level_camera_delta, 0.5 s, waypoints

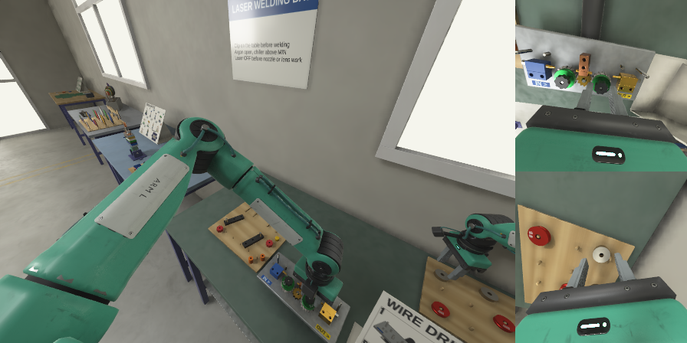R 648 625 350, -1 100 0, 22 0 98, 51. L 150 590 247, 0 100 -1, 73 0 -68, 30. Base. Camera 689, 0 55 84, 100 0 0

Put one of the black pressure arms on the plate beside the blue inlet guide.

R500500500 L468473546500471499522 B500500500
